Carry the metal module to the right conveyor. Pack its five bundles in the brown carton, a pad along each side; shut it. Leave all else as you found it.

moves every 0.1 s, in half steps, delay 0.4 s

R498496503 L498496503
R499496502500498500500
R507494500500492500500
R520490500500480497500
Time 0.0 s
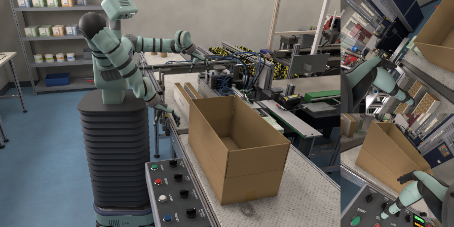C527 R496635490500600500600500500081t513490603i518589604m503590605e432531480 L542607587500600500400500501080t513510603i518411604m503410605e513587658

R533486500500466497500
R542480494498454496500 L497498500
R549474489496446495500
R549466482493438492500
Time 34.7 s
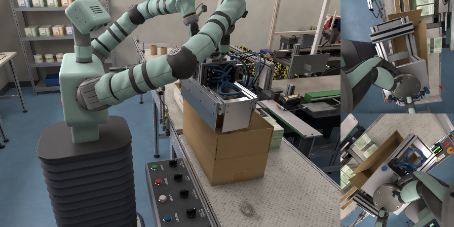C527 R548558498480547586511588455008t513538601i517559606m503559607e504550424 L540558511569547445536412470006t513463601i517443607m501443608e459530569

B506434494
B506434493
B506434493
B505436494
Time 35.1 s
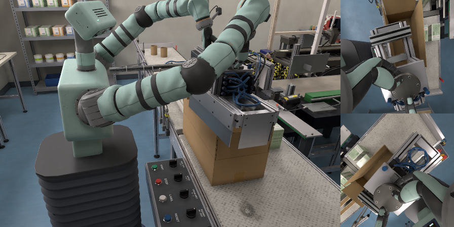C527 R557558469481547587510589455008t513538601i517559607m503558607e512550400 L550558483568547444536412469006t514462601i517443607m500444608e469530546

B505439494
R484486505498500499500 B505444494
B505450495
B504457496
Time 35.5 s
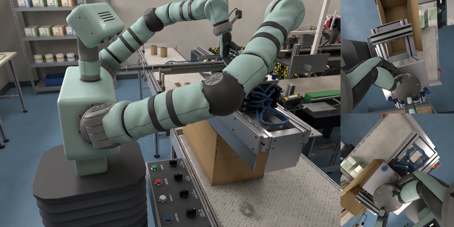C527 R568558439483546587509589455008t513538601i517559607m503558607e521550371 L562558453567547443535412469006t513462601i517443607m500444608e481530518

B503464496
B502473497
B502482498
B501491499
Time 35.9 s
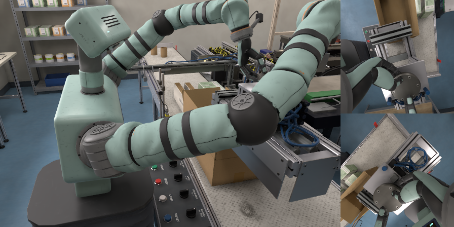C527 R576558413484546587508589455008t513538601i517559607m503558607e528549346 L569558427566547441535412468006t514462601i517443607m500444608e490530494

hold
hold
R487488507
hold
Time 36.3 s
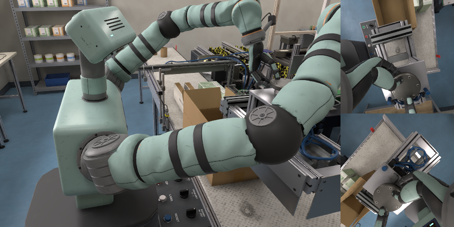C527 R579558402485546588508589455008t513538601i517559607m503558607e532549334 L573558416565547441534412468006t513462601i517443607m500444608e495530482

hold
hold
hold
hold
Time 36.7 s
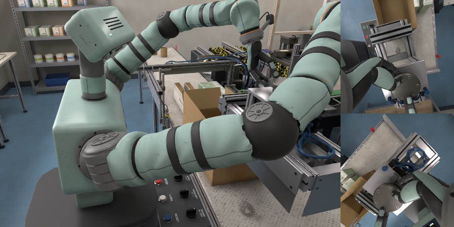C527 R579558404485547587508588454008t513538601i517559607m503558607e532549333 L572558419566547441534412468006t513462601i517443607m500444608e495530481

hold
R478496499498506499500 L481496505498506499500
R472510491500510500500 L477510497500510500500
R473526486500510500500 L479528494500508500500
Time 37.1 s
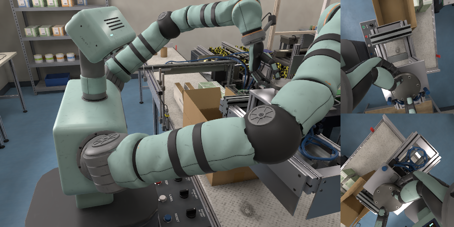C527 R579558402485546588508589455008t513538601i517559607m503558607e532550332 L573558416565547441534412468006t513462601i517443607m500444608e496530480

R478540486498508499500 L482542494500506500500
R483556492 L484558498500504500500
R488566499 L486568502
R490572503 L487570507
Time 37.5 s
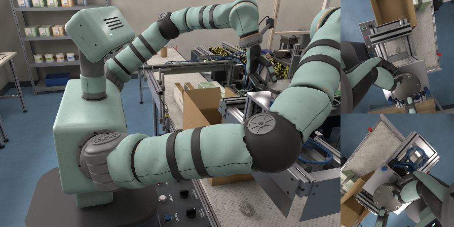C527 R577561402489546588506589455008t513538601i517559607m503558607e531552329 L571561417563547438533412466006t513462601i517443607m500444608e496531482

R489570504 L487568510
R488570503 L487568507
R486570499 L485570503
R487570497 L486570502
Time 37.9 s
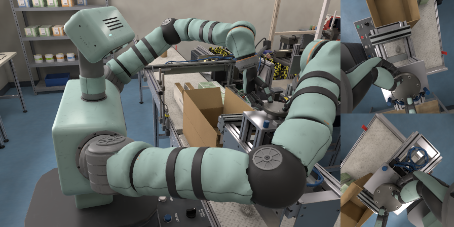C527 R576577400491546588505589454008t513538601i517559607m503558607e531561322 L570577415561547436531412466006t514462601i517443607m500444608e499537487

R490570497 L487570500
R491570498 L488570503
R490568500 L488568506
R490564503 L490564507
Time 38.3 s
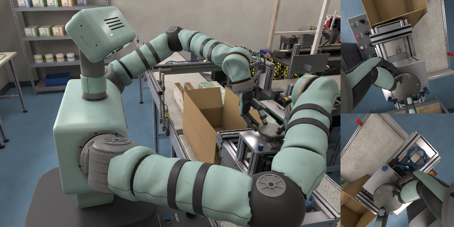C527 R575596401491546588505589454008t513538601i517559607m503558607e531571317 L570596416561547436532411466006t513462601i517443607m500444608e502544490

R490558500 L489558504
R491540498 L488540503
R491524498 L488524503
R490514500 L488514503
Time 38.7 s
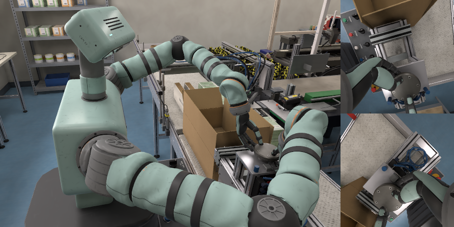C527 R575614401491546589505589455008t513538601i517559607m503558607e531580315 L570614415561547436532412466006t513462601i517443607m500444608e506552491

R490512500 L489512504
R491510498 L489510504
R491512498 L490512503e505510494
R493512500e502520507 L490512503e506514489
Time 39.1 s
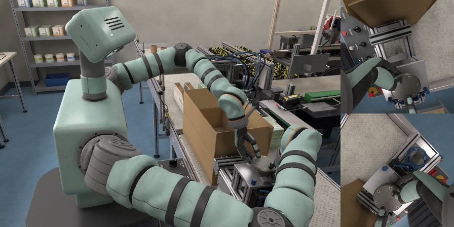C527 R575625401491546588505589455008t513539601i517559607m503558607e531586314 L570625416561547436532412466006t513462601i517443607m500444608e508559490

R493506500e504520508 L490506503e506514492
R493504500e504512508 L490504503e506514492
Re504502508 Le505508494
hold
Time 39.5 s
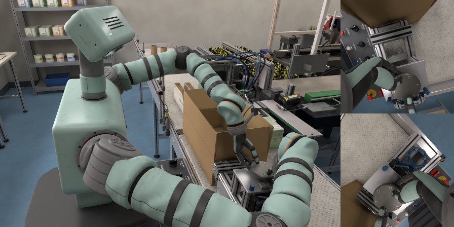C527 R575631401491546588505589454007t513538601i517559607m503558607e530589314 L570631416561547436532412466006t513462601i517443607m500444608e509562490

R499498502
R499504504t504519490i500477492m501487495 L499504502t503482490i500523491m503516493
Rt501507497i500492498m500495499 Lt501494497i500508498m501506498
Rt500501500i500501500m500501500 Lt500499500i499499500m500499500
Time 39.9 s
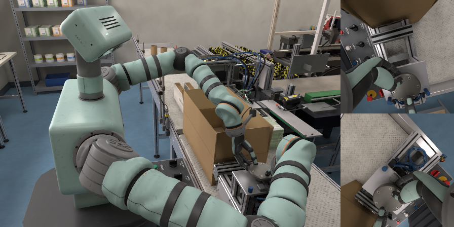C527 R574632401491546588505589454008t512537601i517557606m503557607e530592315 L569632415561546436531411466006t513463601i517444606m500444608e510563489

Rt500499500i500502500m500502500 Lt499500500i499498500m499498500
Ri500502500m500502500 Lt500501500i499498500m499498500
Rt501499500i500502500m500503500 Lt500501500i500498500m500498500
Rt501494501i500504500m501505500 Lt500506501i500496499m500494499
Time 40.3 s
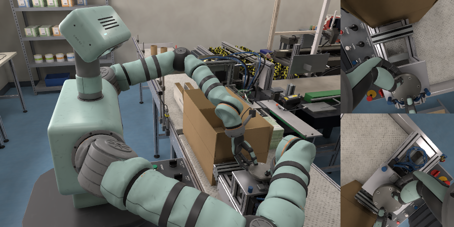C527 R574632401492546589505589455009t512536602i517557606m502557607e530592315 L569632415561546436531411466008t513465601i518444607m501444608e510563489

Rt501489501i500501499m501504499 Lt501511502i500498499m501496498
Rt501487502i501499499m502503499 Lt501513502i501501499m503499497
Rt500491501i501497499m502501499 L498500503t500509502m503501498
Rt500496501 Lt500504501i501503500
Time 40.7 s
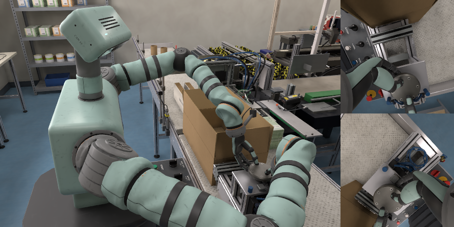C527 R574632401491546588505589454014t512533602i517560607m502559606e531592315 L569632415561546436531411466013t512467602i517441607m500441608e510564489

Ri501498499 Lt500500501i500502500m502501500
Ri501498499
hold
Rm500502501
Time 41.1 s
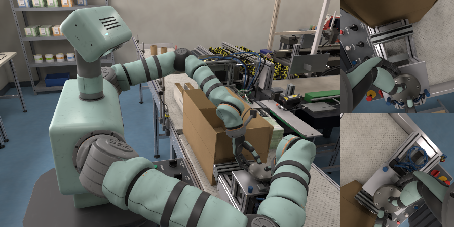C527 R574632401492546588505589454026t512521604i517559605m504560604e531592315 L569633416561547436532412466025t513480604i518441606m503442605e510564489

R498500499 L496496502m500499501
R499498489 L489496511
R500496477i500500501m500504501 L480494520
R499486474 L479482521
R500470477m499504501 L481466518m499499500
R499450482m499499500 L483446515m499500500
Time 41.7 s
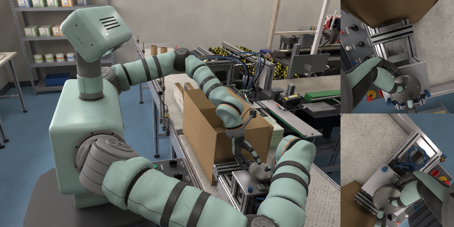C527 R574633401491546588505589454025t512521604i518557604m504558605e531592315 L569633416561547436532412466023t513479605i518442606m504443605e510564489

R498434486m500496500 L486432515
R497416490500500500500 L488430526
R493406487499502502500m500497500 L491436544
R479420469494508501500 L499460570
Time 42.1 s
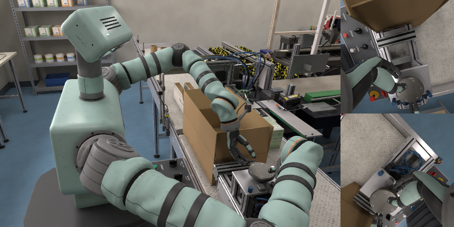C527 R575629395492546588505589454027t512521604i518558605m504562606e529590312 L565628420561547436532411466024t513479605i518442606m504442605e507560494

R463442449489512501500 L504486594
R451470432485518503500 L505498605
R441494422482522504500 L506498608e460506555
R438506417479522504500 L505498605
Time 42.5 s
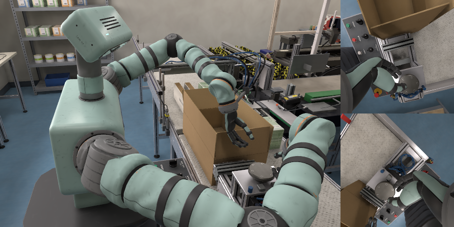C527 R574611391493547588504588453025t512521604i518558605m504558605e528581310 L564614428561547436531411466023t513479605i518442606m503442605e502553500

R437508414479522504500 L505498605
R439508415479524504500 L505502605
R441508417479524504500 L506510598
R439508418479522504500 L504534571
